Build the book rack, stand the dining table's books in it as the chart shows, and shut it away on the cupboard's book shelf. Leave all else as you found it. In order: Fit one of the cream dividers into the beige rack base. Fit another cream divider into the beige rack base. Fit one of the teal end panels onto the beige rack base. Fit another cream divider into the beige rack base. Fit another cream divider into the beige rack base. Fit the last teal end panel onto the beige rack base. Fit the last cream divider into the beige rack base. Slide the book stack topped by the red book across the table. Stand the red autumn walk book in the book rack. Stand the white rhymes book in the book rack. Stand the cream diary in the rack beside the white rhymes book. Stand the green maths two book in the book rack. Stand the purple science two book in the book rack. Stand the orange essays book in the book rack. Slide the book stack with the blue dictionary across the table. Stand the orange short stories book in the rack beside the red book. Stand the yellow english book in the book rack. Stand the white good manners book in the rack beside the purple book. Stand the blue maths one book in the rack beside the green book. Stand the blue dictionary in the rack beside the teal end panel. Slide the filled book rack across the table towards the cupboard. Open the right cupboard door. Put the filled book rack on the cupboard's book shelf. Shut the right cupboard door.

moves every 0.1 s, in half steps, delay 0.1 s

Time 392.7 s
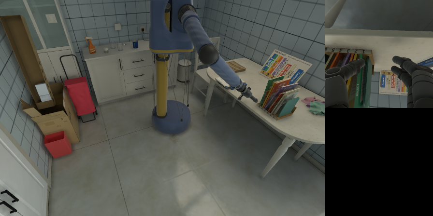C540 R703730570569567527464500593083t500445677i515551679m485551679e569602505

R465482607490498529500t500473499i500522500m500527499
R468482606490498529500t500477498i500527496m500523497
R468484606491500527500t500476491i500527490m500527490
R467482608491500527500t500476485i500526485m500526485e584518522
R467484608490500529500t500481486i500518487m500520487e601522529
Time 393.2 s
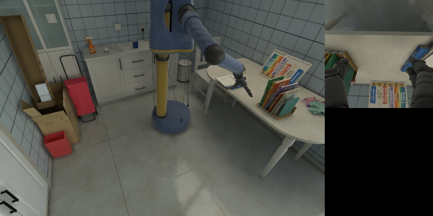C540 R694727596552583521464499593152t500404674i515596675m485594675e580604508

R470482607490500529500t500489492e614526539
R470484607490500529500t500495497e626528550
R468484606489500528500t500499499i500502499
R468484606488502530500t500500499
R467482608488502530500
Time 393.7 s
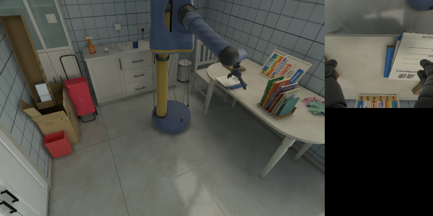C540 R684723623531594514464499593152t500385661i515613663m485613663e609611518

R467482608488500530500e647512594
R468484606489500528500e640502602
R471486592490502526500e627478597
R475488578492502523500e609456584
R482490556493500517500e583448565
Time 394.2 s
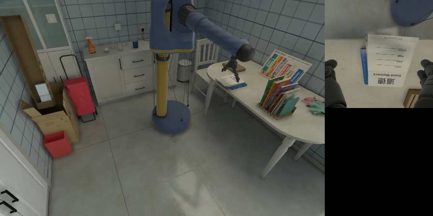C540 R675720648509599505465499594152t500385660i515614662m485613663e644612542

R486494541496500511500e559450550
R492494523e533462528
R496496511500500504500e517472514
hold
hold
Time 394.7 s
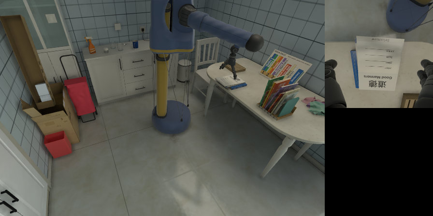C540 R672719656501600501465499594152t500385660i515614662m485613663e658601554

hold
hold
hold
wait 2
R527532513498500499500e521490523
R556564523e534504545
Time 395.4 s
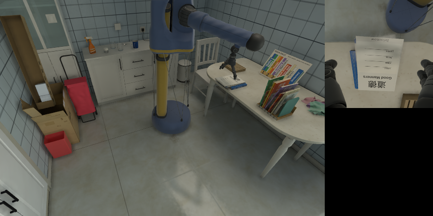C540 R673719657500600501465499594152t500385660i515614662m485613663e659600555

R567576528e531528547
R553572523498500499500e521538537
R532562513
R509546505
R499526502
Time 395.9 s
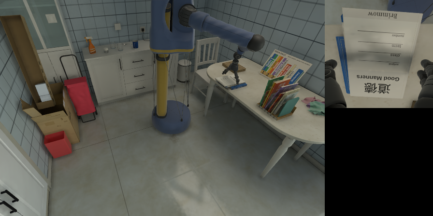C540 R686738662499600500465500594152t500385660i515614662m485613663e666606566

hold
hold
Rt500503503i500495503m500495503
Rt500511509i500488509m500488509
Rt500512509i500488509m500488509
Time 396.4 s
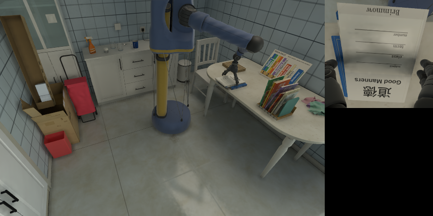C540 R686740662500600500465500594152t500386661i515613663m485612663e666608567

Rt500512509i500487509m500488508
Rt500511508i500492505m500490507
Rt500499499i500498501m500499500
Rt500500499i500497501m500498500
Rt500502500i500496502m500497501
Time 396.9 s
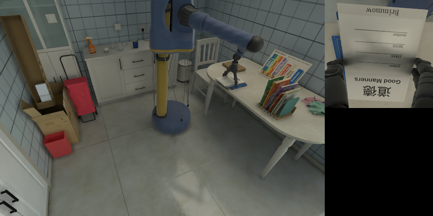C540 R686740662500600500465500594152t500397670i515601672m485601672e666608567

Rt500504502i500495502m500496502
R497496498500492500500
R495494497500482500500t500504502
R494496494500472500500
R495496493500464500500i500497502
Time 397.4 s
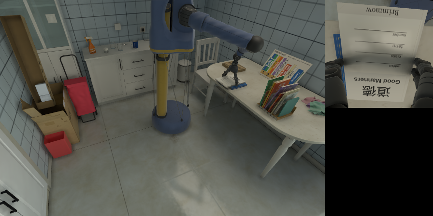C540 R685740661500600500457500590152t500397670i515600672m485600672e665608566

R493496492500462500500
R493498492498462499500e500486496
R492498491498460499500
R493498492500460500500i500494503
R492500491500460500500
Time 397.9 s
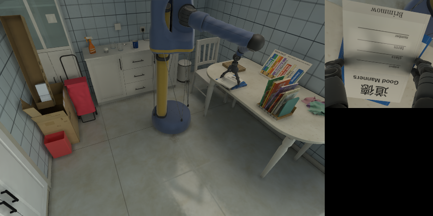C540 R684739659500600500429500571152t500398670i515602672m485600672e665605565

R493500492498460499500
R493500492498460499500
R493500492498460499500
R492500491498460499500e498488495
R492500491498460499500e500484496
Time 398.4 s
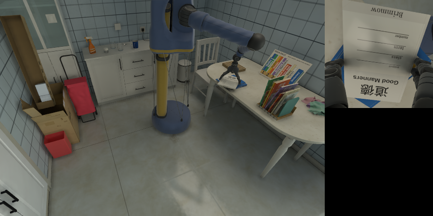C540 R683740656500600500409500542152t500398670i515602672m485600672e664603563

R493500492498460499500
R493500492498460499500
R494500490498460499500
R492500489500460500500
R492500489500462500500
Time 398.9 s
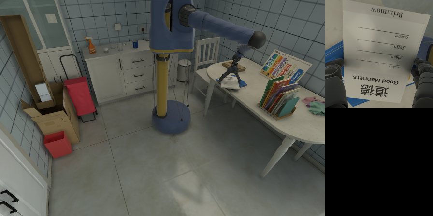C540 R682740653499600500400499509152t500398670i515602672m485600672e664599562

R493500492499460497500
R493500492499460497500
R493500492498460499500e499490497
R495500493500460500500e498486495
R495498493500460500500t500505503m500499501
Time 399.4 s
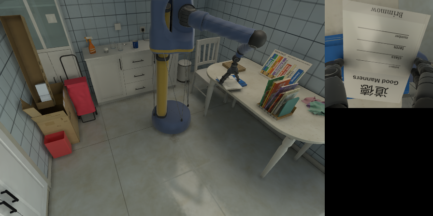C540 R680740650500600500403500474152t500397670i515601672m485599672e663597560

R493498492500462500500
R493500492500462500500
R493500492498460499500
R493500492498460499500
R493500492500462500500
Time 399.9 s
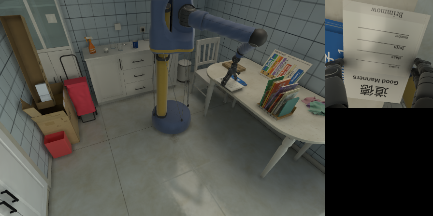C540 R679740648500600500418500442152t500397670i515601672m485600673e663594559

R493498492500468500500e495490493
R496498495500478500500
R497500498500488500500
R497500501500494500500
hold
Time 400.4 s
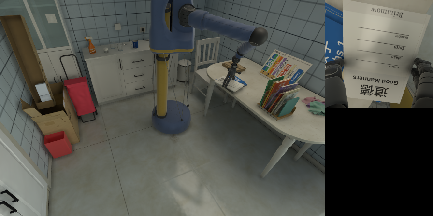C540 R678740646500600500431500427152t500397670i515601672m485600673e662592558

hold
R497498498500484500500
R495498493500468500500
R494500490500460500500e488508489
R493500492498460499500e481524480
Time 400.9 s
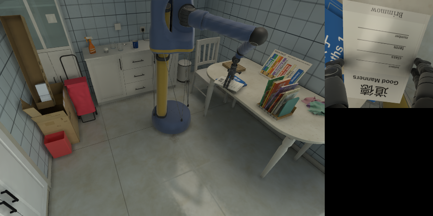C540 R678740645500600501443500418152t500397670i515601672m485600673e662591557

R493500492498460499500
R493500492500462500500m500499500
R495498493499466502500
R494498494499472502500
R496500495500480500500
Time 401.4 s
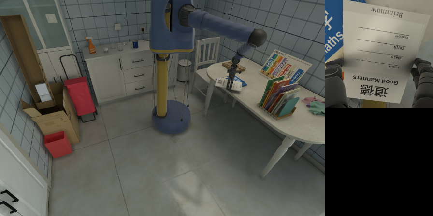C540 R677740642500600500472500404152t500397670i515601672m485600672e659593554

R495500497500486500500
R497498498498492499500
hold
R499500502499498502500
R499500502499498502500
